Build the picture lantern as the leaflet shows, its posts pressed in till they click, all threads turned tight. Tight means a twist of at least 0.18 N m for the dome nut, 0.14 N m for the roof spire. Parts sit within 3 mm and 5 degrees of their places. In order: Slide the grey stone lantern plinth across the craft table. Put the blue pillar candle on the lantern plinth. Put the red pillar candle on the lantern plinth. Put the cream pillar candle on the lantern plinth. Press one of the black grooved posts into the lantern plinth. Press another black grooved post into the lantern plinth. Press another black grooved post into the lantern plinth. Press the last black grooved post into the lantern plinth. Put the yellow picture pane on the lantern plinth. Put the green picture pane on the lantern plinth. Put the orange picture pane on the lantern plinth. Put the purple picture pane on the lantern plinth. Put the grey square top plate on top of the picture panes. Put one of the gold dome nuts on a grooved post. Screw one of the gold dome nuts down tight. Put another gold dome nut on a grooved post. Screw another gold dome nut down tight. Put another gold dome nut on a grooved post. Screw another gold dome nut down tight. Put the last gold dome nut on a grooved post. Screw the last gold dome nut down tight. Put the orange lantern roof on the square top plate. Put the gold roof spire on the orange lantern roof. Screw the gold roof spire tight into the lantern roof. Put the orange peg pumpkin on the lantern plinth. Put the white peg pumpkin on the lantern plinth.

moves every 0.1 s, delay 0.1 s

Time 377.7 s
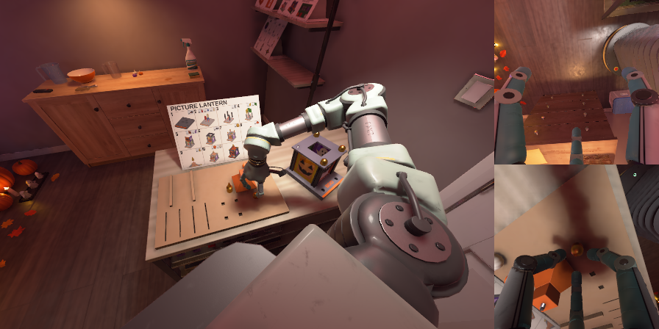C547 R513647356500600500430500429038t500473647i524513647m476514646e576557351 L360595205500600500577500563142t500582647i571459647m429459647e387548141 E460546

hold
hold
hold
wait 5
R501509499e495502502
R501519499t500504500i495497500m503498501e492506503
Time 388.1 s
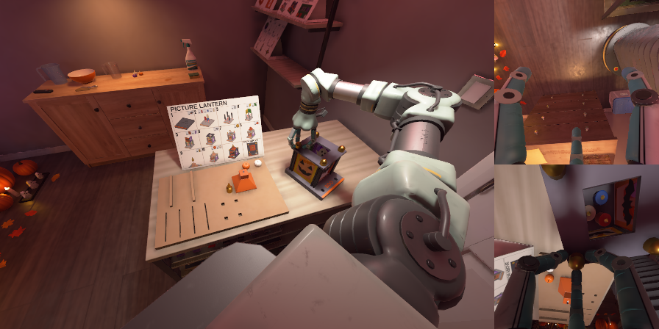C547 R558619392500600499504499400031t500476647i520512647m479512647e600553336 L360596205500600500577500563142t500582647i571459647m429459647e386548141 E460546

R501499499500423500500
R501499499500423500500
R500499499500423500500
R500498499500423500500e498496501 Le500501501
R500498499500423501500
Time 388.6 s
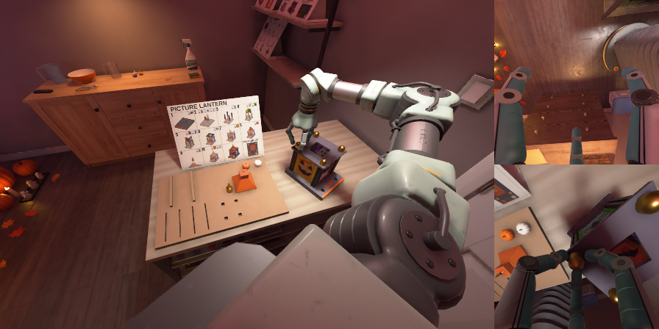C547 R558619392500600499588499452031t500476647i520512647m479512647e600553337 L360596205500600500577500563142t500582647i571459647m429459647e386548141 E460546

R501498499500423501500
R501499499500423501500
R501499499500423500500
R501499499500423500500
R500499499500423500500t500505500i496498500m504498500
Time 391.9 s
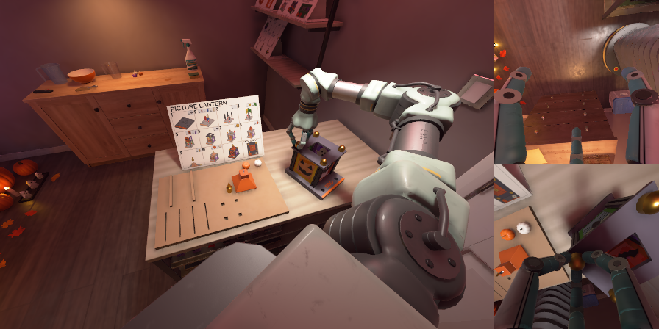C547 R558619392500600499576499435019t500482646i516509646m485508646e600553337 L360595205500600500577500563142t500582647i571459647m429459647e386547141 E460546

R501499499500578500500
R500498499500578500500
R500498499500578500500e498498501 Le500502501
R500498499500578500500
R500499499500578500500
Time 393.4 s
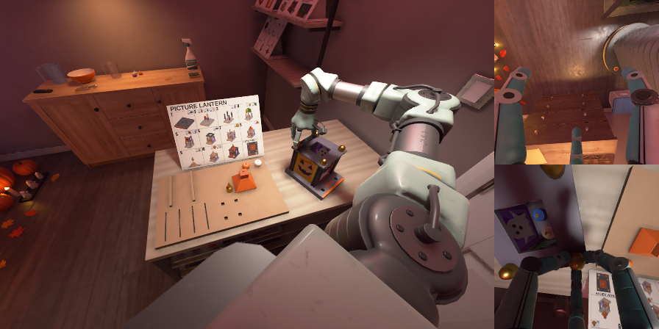C547 R557619392500600500400500499023t500480646i517510647m483509646e601554336 L360595205500600500577500563142t500582647i571459647m429459647e386547141 E460546

R501498499500422500500m498502500
R501498499500422500500m498501500
R501499499500422500500t500499500m498501500
R501499499500422500500t500499500
R500499499500422500500
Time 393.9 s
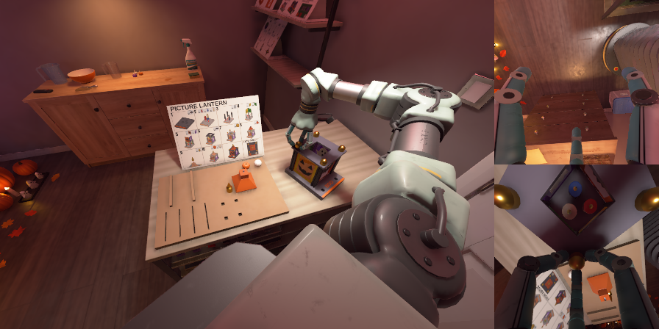C547 R557619392500600500449500414030t500477646i520512647m481511646e600553336 L360595205500600500577500563142t500582647i571459647m429459647e386547141 E460546

R500499499500421500500t500499500
R500498499500421500500
R501498499500421500500e498496501 Le500501501
R501498499500422500500
R501499499500422500500
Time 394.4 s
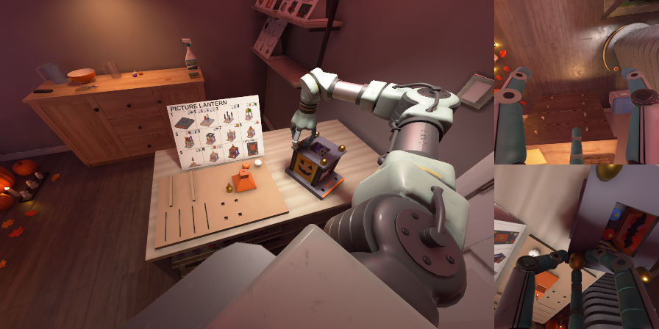C547 R557619392500600499549499413031t500476646i520512647m480512646e600553337 L360595205500600500578500563142t500582647i571459647m429459647e386547141 E460546

R501499499500422500500
R500499499500422500500
R500498499500422501500
R500498499500422500500
R501499499500421500500
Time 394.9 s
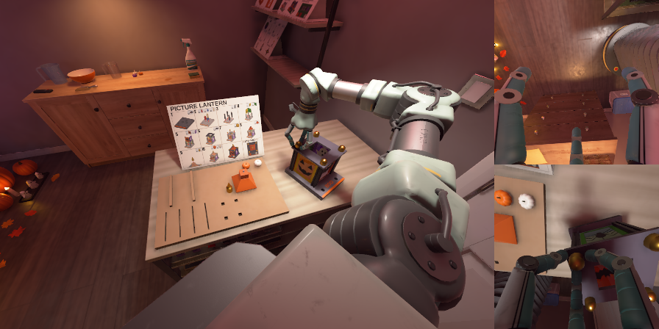C547 R557619392501600500600499498031t500476646i520512647m480512646e600552337 L360595205500600500577500563142t500582647i571459647m429459647e386547141 E460546

R501499499500421500500e498497501
R501499499500421500500t500504500i496498500m503498500 Le498504502
R501499499500422500500i495497500m504498500e497495500
R500499499500426500500t500504500m504498500
R500498499500445500500t500504500i495497500m504498500
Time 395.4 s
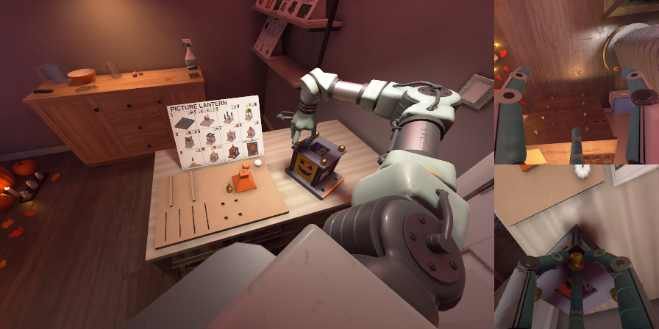C547 R558619392501600500551500586026t500479646i518511647m482511647e600552337 L360595205500600500577500563142t500582647i571459647m429459647e386547141 E460546

Rt500502500i499499499m504497500
R501498499500486500500t500504498i494496497m506496497
Rt500509496i488493493m513493493
Rm513494493
Rm511495494
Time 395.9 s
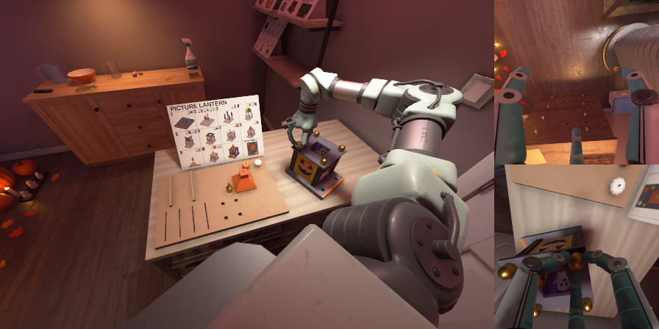C547 R557619392500600500505500600021t500481646i516509647m484508647e600551337 L360595205500600500577500563142t500582647i571459647m429459647e386547141 E460546

R500498499500504500500
R500498499500524500500
R500498499500546500500
R500498499500565500500
R500498499500574500500
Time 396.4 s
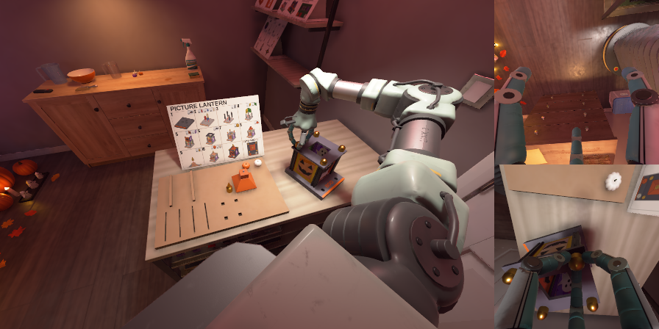C547 R557619392501600500523500597020t500481646i515509646m484509646e600551337 L360595205500600500578500563142t500582647i571459647m429459647e386547141 E460546

R500498499500577500500t500509496i488493494m512494494
R501498499501578500500t500510495i486492492m514492492
R501498499501578500500t500511494i484492491m515491491
R500498499501578500500
R500498499500579500500t500511495
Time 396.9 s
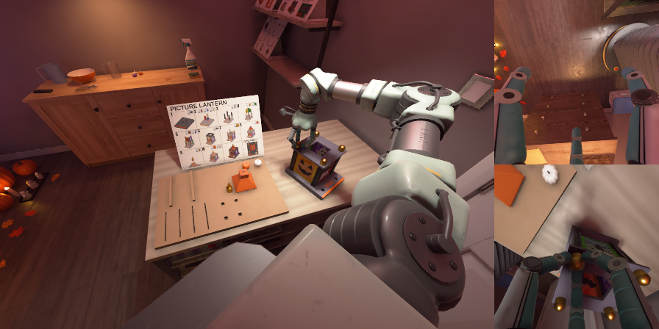C547 R558619392500600500594500533020t500482646i515508646m485509646e600552337 L360595205500600500577500563142t500582647i571459647m429459647e386547141 E460546

R500498499500579500500e497499501
R500497499500579500500
R500497499500578500500
R500497499500578500500
R500498499500578500500
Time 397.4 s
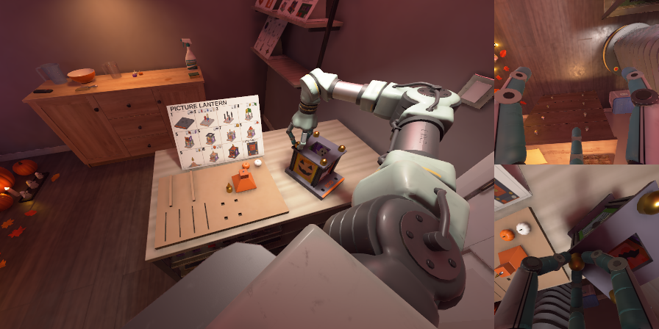C547 R557619392500600499576500435020t500482645i515509646m485509646e600553337 L360595205500600500577500563142t500582647i571459647m429459647e386547141 E460546

R500498499500579500500
R500498499500579500500
R500497499500579500500
R500498499500578500500e499498501
R500497499500578500500 Le498503502
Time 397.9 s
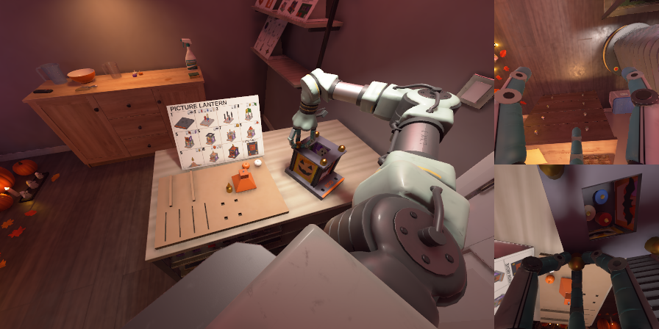C547 R557619392499600500482500402020t500482645i515509646m485509646e600554336 L360595205500600500577500563142t500582647i571459647m429459647e386547141 E460546

R500497499500578500500
R500498499500578500500e499499501
R500497499500579500500 Le499503501
R500498499500579500500e497498501
R500498499500571500500t500508496i487494494m511492494
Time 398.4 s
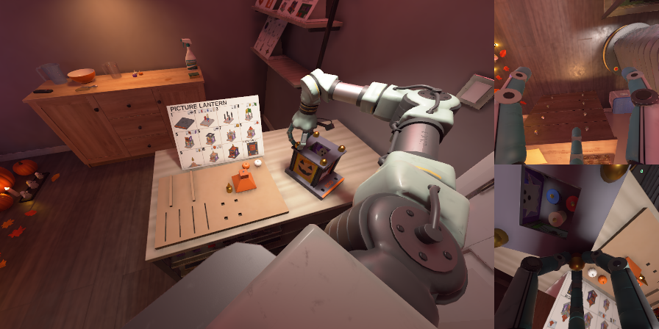C547 R558620392500600500406500466020t500482646i515508646m485509646e601554336 L360596205500600500577500563142t500582647i571459647m429459647e386548141 E460546

R500497499500532500500t500503499i496498498m504497498
R500498499500487500500t500499500i501500500m499501500
R500498499500449500500t500498500i502501500m498502500
R500498499500430500500t500497500i502502500m497502500
R501498498500424500500
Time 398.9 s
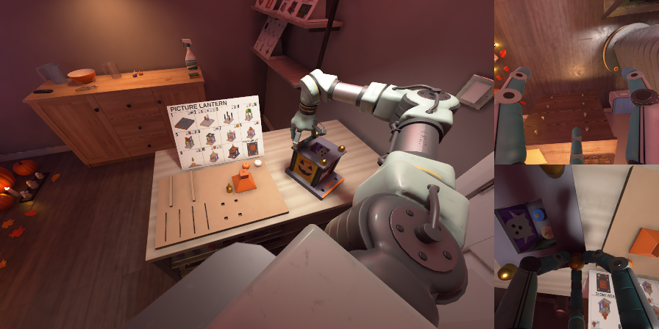C547 R557620392500600500400500499023t500480646i517510647m483510646e600554336 L360596205500600500577500563142t500582647i571459647m429459647e386548141 E460546

R501498499500422500500i501501500
R501499499500422500500t500501500
R501499499500422500500t500499500i502501500m499501500e498496502 Le500501501
R501499499500422500500m498501500
R500498499500421500500i502501500
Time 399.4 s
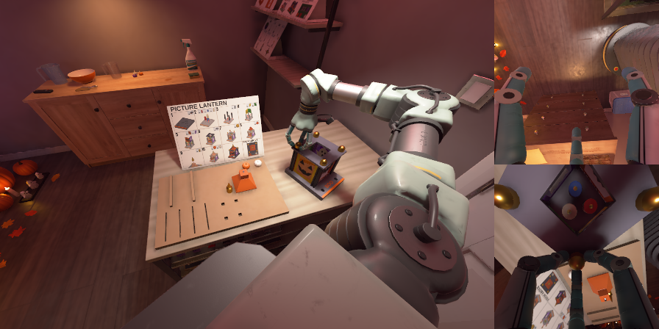C547 R557620392500600500449500414028t500478646i519511647m481511646e600554336 L360596205500600500577500563142t500582647i571459647m429459647e386548141 E460546

R501499499500421500500
R501499499500421500500
R501499499500422500500
R500499499500422500500t500499501
R500499499500422500500
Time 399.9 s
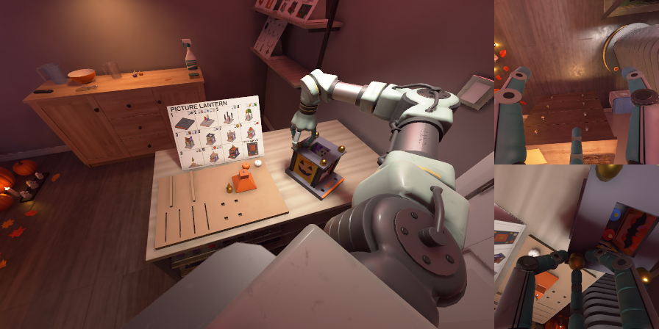C547 R558620392500600499549500413031t500477646i521512647m479512646e600553337 L360596205500600500577500563142t500582647i571459647m429459647e386548141 E460546

R500499499500422500500
R501498499500422500500e498496501 Le500501501
R501498499500421500500
R501498499500421500500
R500498499500421500500
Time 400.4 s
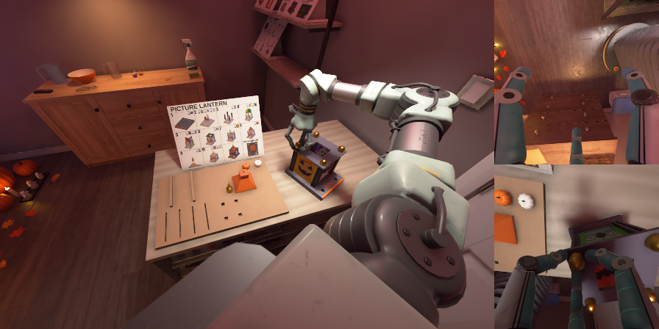C547 R558620392501600500600499498032t500476647i521512647m479512646e600553337 L360596205500600500578500563142t500582647i571459647m429459647e386548141 E460546

R500499499500422500500
R500499499500422500500t500505500i496498500m503498501
R501499499500422500500t500506500
R501499499500426500500t500506500i495497500m504498500
R501498499500445500500t500506500i495497500m505497500
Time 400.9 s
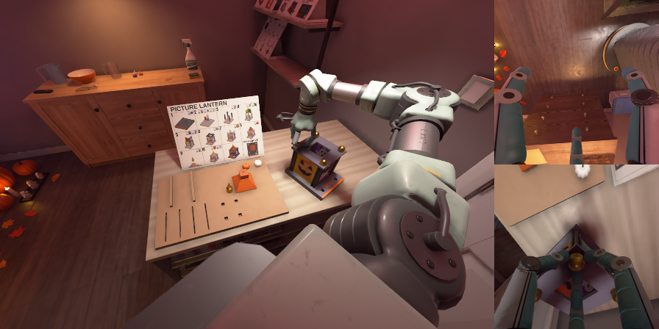C547 R557620392501600500551499586027t500479647i518511647m481511647e600553337 L360596205500600500577500563142t500582647i571459647m429459647e386548141 E460546

R501498499500467500500t500502499i499499499m502499499
Rt500507496i493496496m508496496
Rt500511494i488493493m514493493
Rt500510495i489493494m512494494
hold
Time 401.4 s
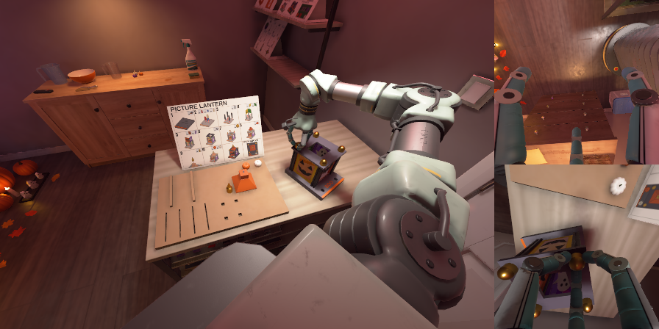C547 R558620392501600500505500600020t500482646i516509646m484509646e600553337 L360596205500600500577500563142t500582647i571459647m429459647e386548141 E460546

R500498499500504500500t500511495i487492493m513494493
R500498499500524500500t500510496i489493494m512495495
R500498500500546500500t500509496m511496495
R500498500500565500500
R500498500500574500500
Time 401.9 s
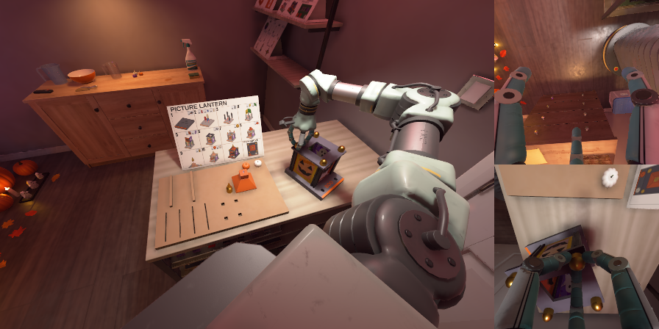C547 R557620392501600500531500595020t500482646i516509646m485509646e600553337 L360596205500600500577500563142t500582647i571459647m429459647e386548141 E460546

R500498500500577500500t500510495i487493493m512494494
R500498500501578500500t500512495i486492493m513493493
R500498500501578500500t500513494i484491491m515492492
R500497500501578500500
R501497500500579500500
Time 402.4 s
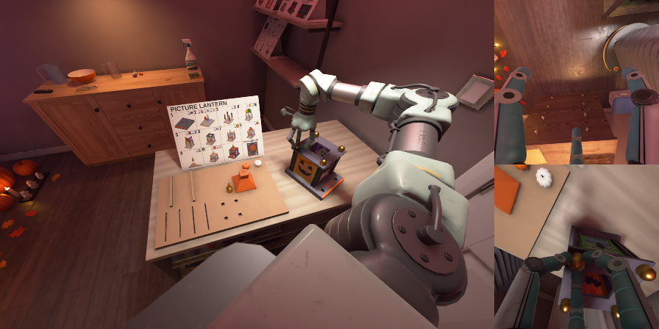C547 R557620392501600499597500523019t500483646i516509646m484509646e600554337 L360596205500600500577500563142t500582647i571459647m429459647e386548141 E460546

R501497500500579500500
R501497499500579500500
R501497499501578500500e500499499
R501497499501578500500
R501497499500578500500
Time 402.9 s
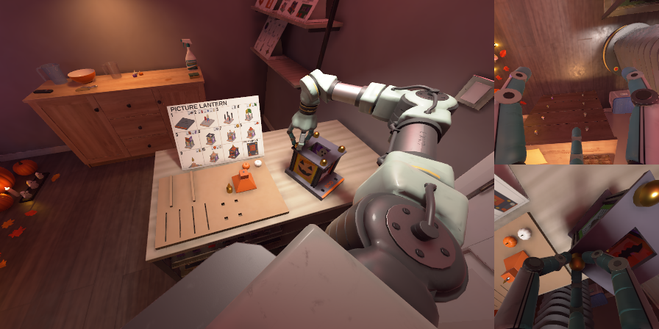C547 R557620392500600499569500428019t500483646i516509646m484509646e600555337 L360596205500600500578500563142t500582647i571459647m429459647e386548141 E460546

R500498499500579500500
R500497499500579500500
R500497499500579500500
R500497498500578500500
R500498498500578500500
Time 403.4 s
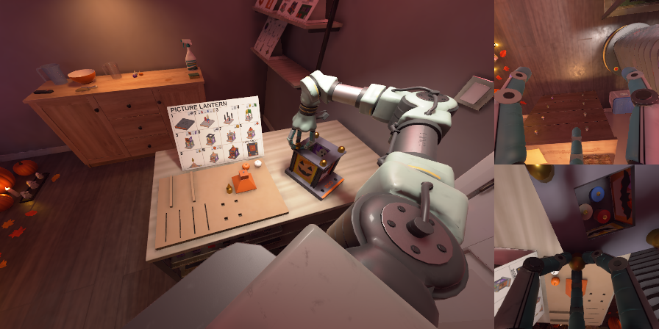C547 R557621392499600500472500404019t500483646i516509646m485509646e600555336 L360596205500600500578500563142t500582647i571459647m429459647e386547140 E460546

R500497498500578500500
R500497498500579500500
R500497499500579500500e498498502 Le500502501
R500497499500579500500
R499497499500571500500t500509496i488493494m511494494
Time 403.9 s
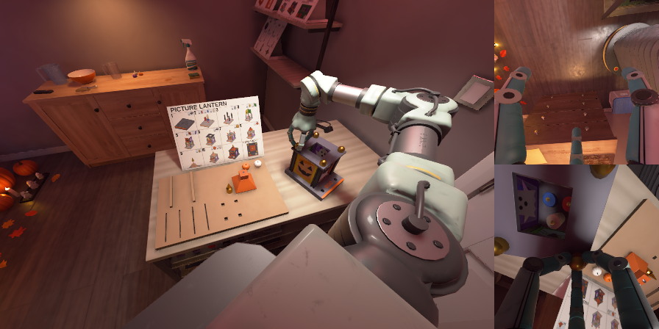C547 R558621392500600501403500476019t500483646i516509646m485509646e601556336 L360596205500600500577500563142t500582647i571459647m429459647e386547140 E460546

R499497499500532500500t500503499i496498498m504498498
R499497499500486500500t500499500i500501500m499500500
R500498499500448500500t500498500i501501500m498501500
R500498499500430500500t500497500i502502500m497502500
R501499498500424500500t500497500i503501500m497503500
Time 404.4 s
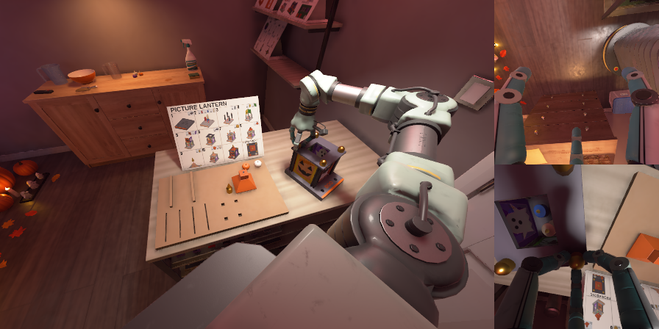C547 R557621392500600501401500489024t500480647i518510647m483509646e600555336 L360596205500600500577500563142t500582647i571459647m429459647e386548141 E460546

R501499499500423500500t500498499i503501499
R501499499500422500500
R501499499500422500500t500499500i501501500
R500499499500422500500t500499500m499500500e498496502 Le500501501
R500499499500422500500
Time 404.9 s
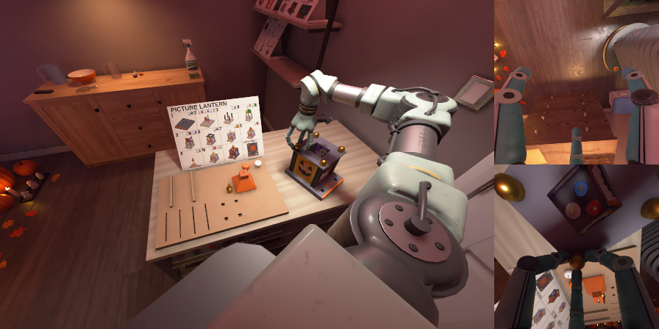C547 R557621392499600500458500409030t500477646i521512646m480512646e600555336 L360596205500600500578500563142t500582647i571459647m429459647e386548141 E460546

R500498499500421500500t500499500
R501498499500421500500
R501498499500421500500
R501499499500422500500
R500499499500422500500
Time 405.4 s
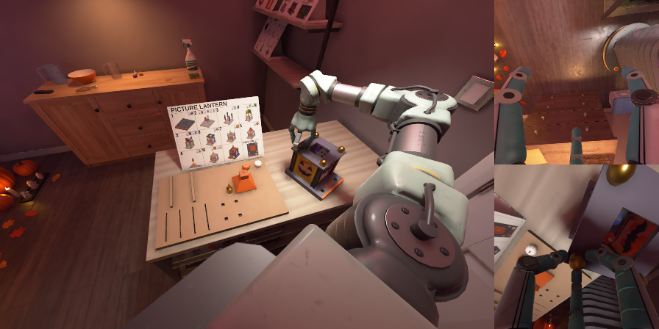C547 R557621392500600499558499419031t500476646i521512646m480512646e600555337 L360597205500600500577500563142t500582647i571459647m429459647e386548141 E460546

R500499499500422500500
R500498499500422500500
R501498499500422500500
R501498499500421500500
R501499499500421500500
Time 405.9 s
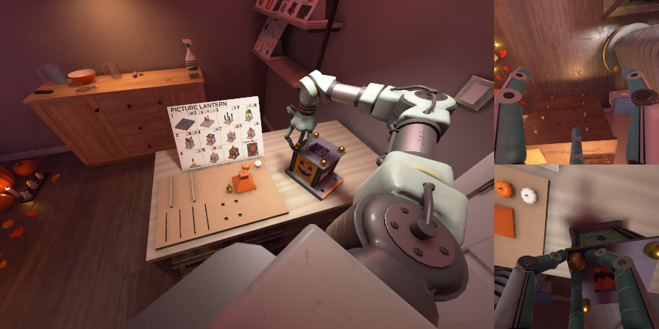C547 R557621392501600500600499509031t500476646i521512646m480512646e600555337 L360597205500600500577500563142t500582647i571459647m429459647e386548141 E460546

R501499499500421500500e499496501 Le500501501
R500499499500422500500t500504500i497498500m503498500
R500498499500422500500t500505500i496498500m504498500
R500499499500426500500i496498500m504498500
R501499499500445500500t500505500i496498500m504498500
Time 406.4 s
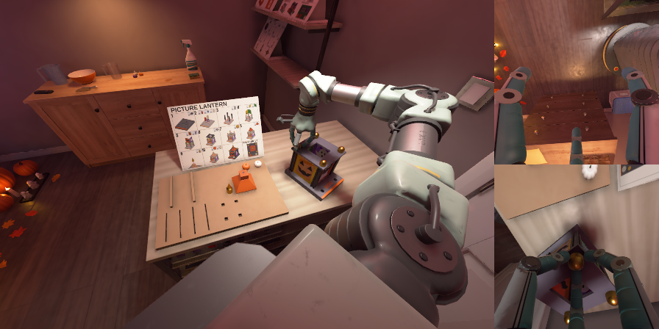C547 R557621392501600500542499591025t500480647i518511646m482510647e600554337 L360597205500600500577500563142t500582647i571459647m429459647e386548141 E460546

R501499499500468500500t500499500i496498500m501500500
Rt500501499i499499499m502499499
Rt500506497i494496496m508496496
Rt500511496i489493494m513493494
Rt500510496
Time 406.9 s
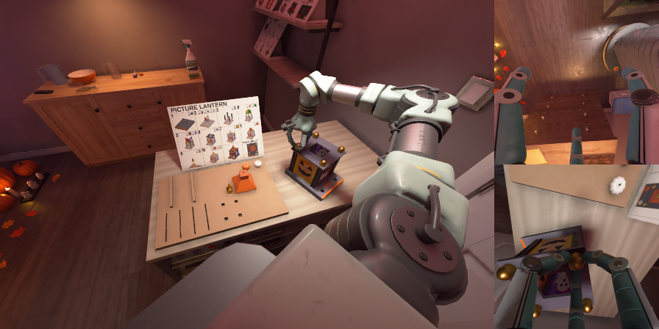C547 R557621392501600500506499600022t500481646i516509646m483509646e600554337 L360597205500600500577500563142t500582647i571459647m429459647e386548141 E460546

R500498499500503500500i490494495
R500498499500523500500
R500498499500545501500
R500498499500565501500
R500498499500574501500
R500498499500577500500t500509496i489494494m511493494
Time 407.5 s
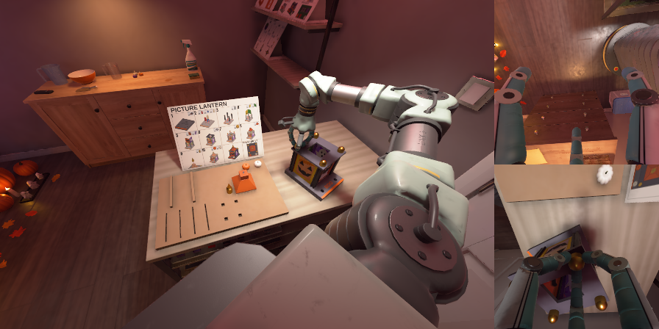C547 R557621392501600500540500592020t500482646i515509646m484509646e600554337 L360597205500600500577500563142t500582647i571459647m429459647e386548141 E460546

R500498499500578500500t500510495i488493493m513492493
R499498499500578500500t500512495i486492493m514491492
R500498499500578500500t500512494i485491492m515491491
R500498499500579500500
R500498499500579500500
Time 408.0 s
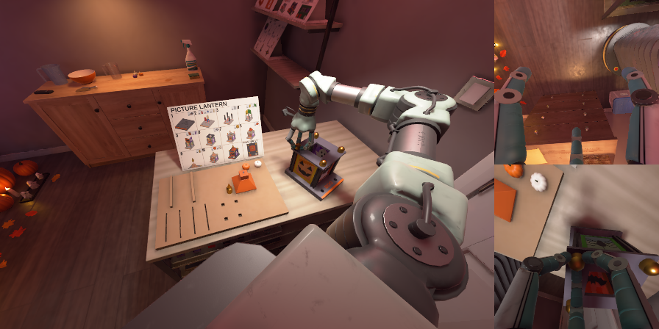C547 R557621392500600499599500513020t500482646i515509646m484509646e600555337 L360597205500600500577500563142t500582647i571459647m429459647e386548141 E460546

R500498499500579500500
R500497499500578500500
R500498499500578500500
R500497499500578499500e499497501 Le500501501
R500498499500578499500
